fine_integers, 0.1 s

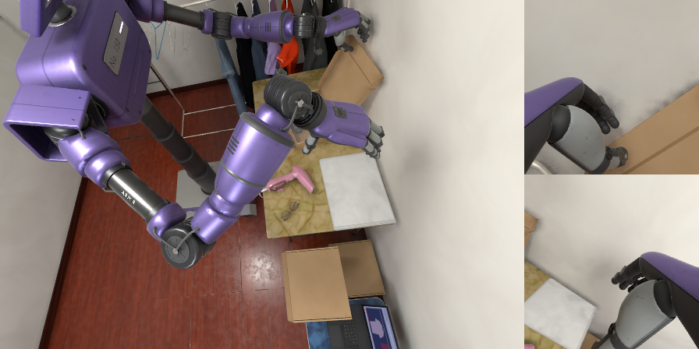R 849 -431 1391, 0 0 -100, 100 0 0, 168, tips 26 -19 216, 37 182 218, 7 183 219, -22 184 213, -49 181 180. L 1127 271 1185, 52 11 -84, -83 -16 -54, 47, tips 27 -44 218, 37 -117 220, 7 -118 219, -22 -119 213, -48 -121 191. Camera 677 -836 2111, -11 42 -90, 98 -9 -16
84903,-43085,139137,22213,22179,-13,16800,2616,-1851,21619,3687,18236,21831,694,18312,21928,-2193,18382,21281,-4912,18073,18003,112743,27103,118451,-20541,16864,-4804,4737,2665,-4373,21775,3651,-11664,21954,722,-11795,21933,-2172,-11854,21275,-4804,-12140,19117

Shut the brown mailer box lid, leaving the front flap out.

84876,-43104,139151,22224,22205,-25,16800,2613,-1849,21619,3689,18233,21832,691,18310,21930,-2195,18379,21282,-4913,18070,18005,114116,27476,117930,-20424,16695,-5099,3765,2665,-5173,21575,3651,-10864,21854,722,-11195,21833,-2173,-11593,21276,-4804,-11978,19119
